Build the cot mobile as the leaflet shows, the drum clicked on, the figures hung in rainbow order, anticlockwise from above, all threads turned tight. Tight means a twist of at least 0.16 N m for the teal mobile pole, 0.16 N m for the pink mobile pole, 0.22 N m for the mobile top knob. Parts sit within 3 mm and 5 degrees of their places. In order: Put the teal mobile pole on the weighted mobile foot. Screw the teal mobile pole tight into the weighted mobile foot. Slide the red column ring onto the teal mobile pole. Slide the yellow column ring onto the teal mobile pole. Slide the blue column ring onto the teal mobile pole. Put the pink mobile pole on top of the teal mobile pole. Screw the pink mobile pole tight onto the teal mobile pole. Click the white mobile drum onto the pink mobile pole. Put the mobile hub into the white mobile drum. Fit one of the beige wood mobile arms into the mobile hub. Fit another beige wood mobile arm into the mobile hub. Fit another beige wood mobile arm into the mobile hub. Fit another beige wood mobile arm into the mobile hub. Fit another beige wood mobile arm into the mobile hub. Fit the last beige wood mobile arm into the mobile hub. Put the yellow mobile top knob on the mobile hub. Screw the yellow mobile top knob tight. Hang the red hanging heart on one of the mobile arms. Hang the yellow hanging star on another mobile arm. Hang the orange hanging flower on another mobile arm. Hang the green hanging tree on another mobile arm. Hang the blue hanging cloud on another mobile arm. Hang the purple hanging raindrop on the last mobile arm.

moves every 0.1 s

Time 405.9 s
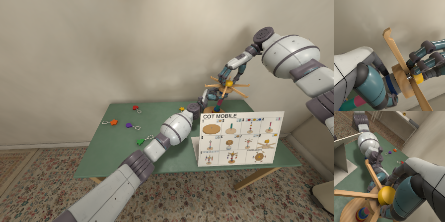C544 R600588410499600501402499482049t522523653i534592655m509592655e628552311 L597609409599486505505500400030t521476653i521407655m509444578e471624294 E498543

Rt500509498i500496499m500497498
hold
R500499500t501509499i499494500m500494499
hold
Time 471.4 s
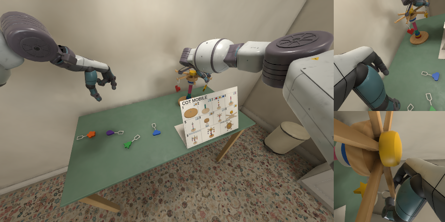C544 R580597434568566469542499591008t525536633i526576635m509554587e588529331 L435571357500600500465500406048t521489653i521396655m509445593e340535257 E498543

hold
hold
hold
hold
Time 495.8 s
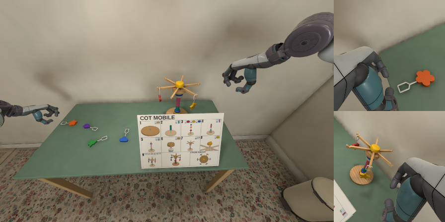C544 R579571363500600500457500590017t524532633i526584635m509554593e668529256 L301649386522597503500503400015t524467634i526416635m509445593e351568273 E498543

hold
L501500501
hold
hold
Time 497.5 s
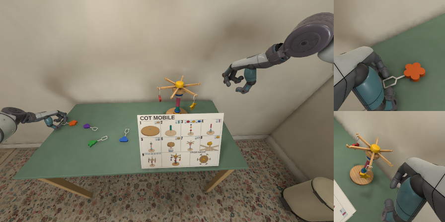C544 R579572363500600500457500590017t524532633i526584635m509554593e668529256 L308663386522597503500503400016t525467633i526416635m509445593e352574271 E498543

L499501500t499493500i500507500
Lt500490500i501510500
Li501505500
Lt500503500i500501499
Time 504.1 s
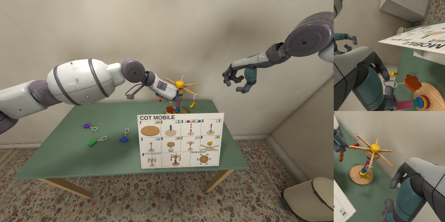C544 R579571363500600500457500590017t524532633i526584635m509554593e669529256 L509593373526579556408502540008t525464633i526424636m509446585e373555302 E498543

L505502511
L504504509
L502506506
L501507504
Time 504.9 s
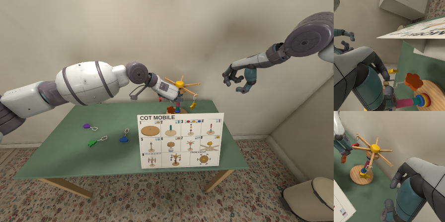C544 R579571363500600500457500590017t524532633i526584635m509554593e669529256 L511597376526578557408502539008t525464633i526424636m509446585e376556304 E498543

hold
hold
hold
hold
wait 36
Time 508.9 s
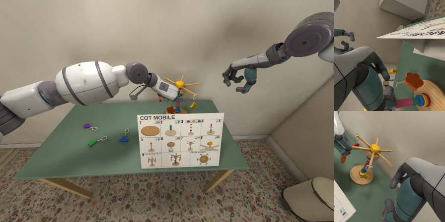C544 R579571363500600500457500590017t524532633i526584635m509554593e669529256 L511597376526578557408502539008t525464633i526424636m509446585e376556304 E498543

hold
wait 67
R506496496 L505500498t500496498
R513491490 L509500496t500494497i501505498m500499499
R524483482 L508500496t500492497i501507498m500499497
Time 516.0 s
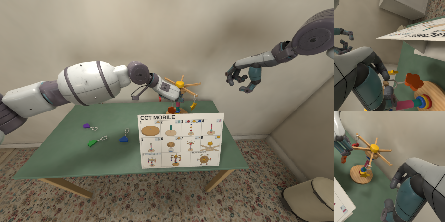C544 R583569360500600500457500590017t524532633i526584635m509554593e670530253 L513597375526578556408502539008t524463633i526424636m509445585e377556305 E498543

R532478475 Lm500500496
R538473471 L499500500m500500496
R539471470 L496500501t501495498i501505497m500500498
R538472471 Lt500498499i500502499m500500501
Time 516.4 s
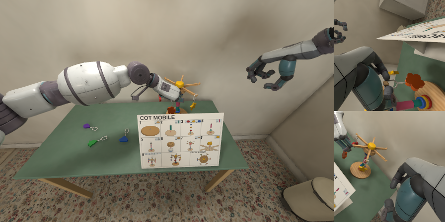C544 R597558349500600501457499590017t524532633i526584635m509554593e674533239 L512597376526578557408502539008t524463633i526424636m509445580e377556305 E498543

R535475473 Lt500501500i500499500m500500503
R527481480 Lm500500502
R518488487 Lt500502500i500499500
R508495495 L499500500t500502500i499497499m500500502
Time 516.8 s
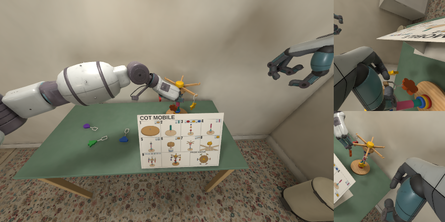C544 R607551342500600501457499590017t524532633i526584635m509554593e675537229 L512597376526578557408502539010t524465633i526423636m509445583e377556305 E498543

Lt500504500i499494499m500500505
L499495500t500505500i499493499m500500507
L500489500t500503501m500500506
L499480500499501500500t500500501m500500505e499488501
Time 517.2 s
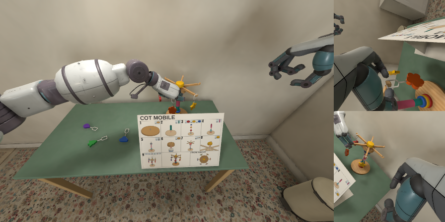C544 R608551342500600500457500590017t524532633i526584635m509554593e675537228 L512594376526578556408502540018t524469633i525416635m509445590e377555305 E498543

L495475500498502500500i500501500
L483477499493505499500t500498499i500502499
L469486497488508499500t500499500i500501500m500500501
L455497498482511500500
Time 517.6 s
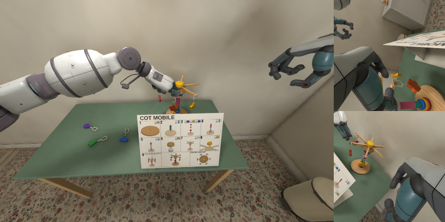C544 R608551342500600500457500590017t524532633i526584635m509554593e675537228 L504586374531584545412507546016t524468633i526417635m509445593e374553303 E498543

L446506499478513501500e494509494
L445515499476514502500e500507499
L447521501476513504500e505506503
L449526502477512506500e512506509
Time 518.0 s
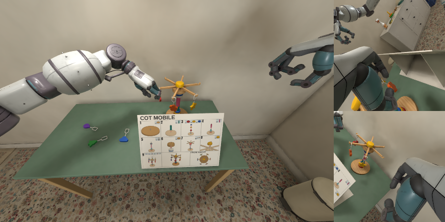C544 R608551342500600500457500590017t524532633i526584635m509554593e675537228 L482592373534594511421522557016t524468634i526417635m509445593e373556302 E498543

L450530502478512508500e516504513
L452533502480512510500
L454535502481511511500
L456537501483510512500
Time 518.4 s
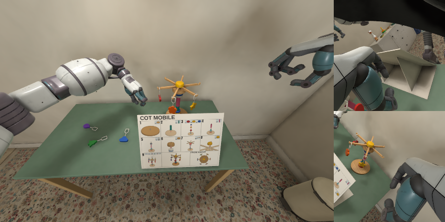C544 R608551342500600500457500590017t524532633i526584635m509554593e675537228 L463605372522596481428530562016t524468634i526417635m509445593e379559306 E498543

L456537501484510513500e523504515
L457538499486511514500e523503514
L458538498488510515500e522505513
L458540496490510515500e518505509
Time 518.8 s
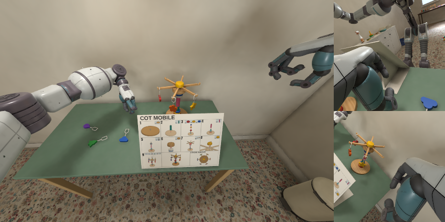C544 R608551342500600500457500590017t524532633i526584635m509554593e675537228 L445620371503592462431529567016t524468634i526417635m509445593e388562311 E498543

L458540494492510515500e516495511
L458539492495511515500e511488508
L457536490498511515500e506488506
L458536486500511514500e499489501
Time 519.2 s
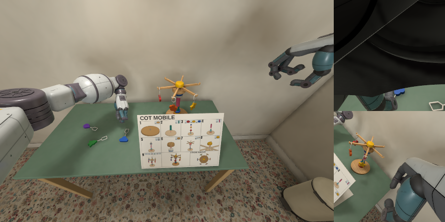C544 R607551342500600500457500590017t524532633i526584635m509554593e675537228 L427635367480588457437522574016t524468634i526417635m509445593e392559315 E498543

L458534483503511513500e491488498
L459532480506511512500e481489491
L462526480507511510500e475492485
L471519483506508506500e478494486
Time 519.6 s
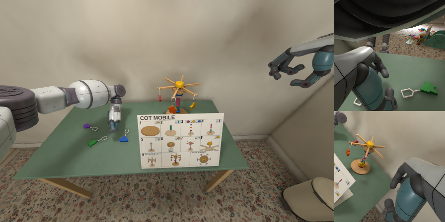C544 R608551342500600500457500590017t524532633i526584635m509554593e675537228 L410647359461586468446507584016t524468634i526417635m509445593e386555311 E498543

L482511488505505504500
L492504495
L498502498501501501500
hold
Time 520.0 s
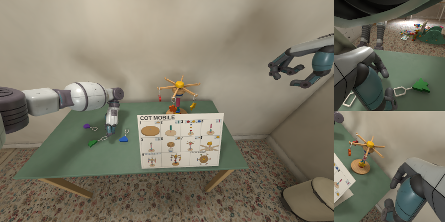C544 R608551342500600500457500590017t524532633i526584635m509554593e675537228 L407649357458587472449503586016t524468634i526417635m509445593e381554309 E498543

hold
hold
hold
L495507498
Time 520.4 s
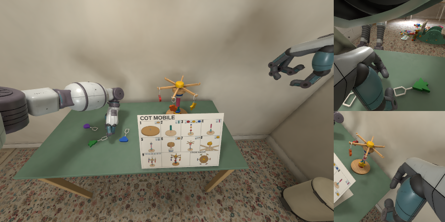C544 R608551342500600500457500590017t524532633i526584635m509554593e675537228 L407649357458587472449503586016t524468634i526417635m509445593e381554309 E498543

L488514496
R500500500 L482523494
L481527495
L487526496
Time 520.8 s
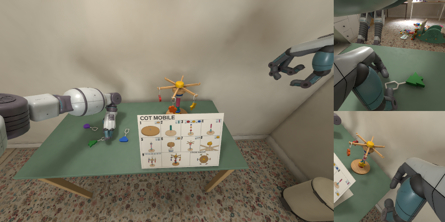C544 R608551342500600500457500590017t524532633i526584635m509554593e675537228 L401657356458586472449503586016t524468634i526417635m509445593e380559307 E498543

L495519498e504508502
L500512500
L500507500
hold
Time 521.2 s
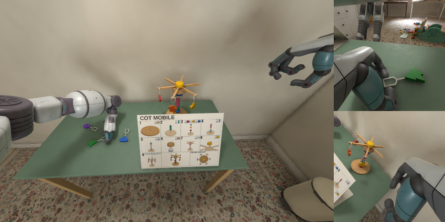C544 R608551342500600500457500590017t524532633i526584635m509554593e675537229 L399662355458586472449503586016t525467633i526417635m509445593e381561308 E498543

hold
hold
hold
hold
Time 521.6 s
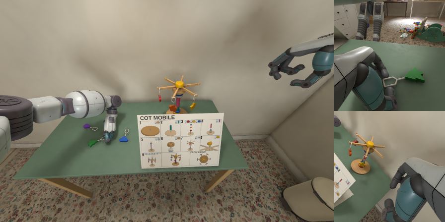C544 R608551342500600500457500590017t524532633i526584635m509554593e675537228 L399662355458587473449502586015t525467633i526417635m509445593e381561307 E498543

Lt498501501
hold
hold
hold
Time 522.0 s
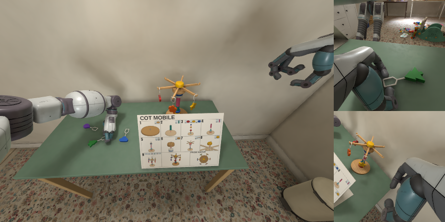C544 R608551342500600500457500590017t524532633i526584635m509554593e675537229 L399662355458587473449502586015t525467633i526417635m509445593e381561308 E498543

Lt497501501
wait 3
Lt497501502
hold
Lt498500501i500502500
L500502499t499496500i500505500
Lt499492500i501508500
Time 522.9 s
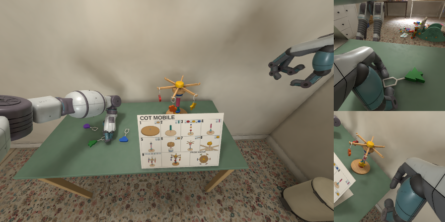C544 R608551342500600500457500590017t524532633i526584635m509554593e675537229 L399662355458587473449502586014t525467633i526419635m509445593e381561307 E498543

L500501499t500490500i501505500
Li501505500
Lt499503500i500502499m500500499
Lt499504499i500503498m500500497
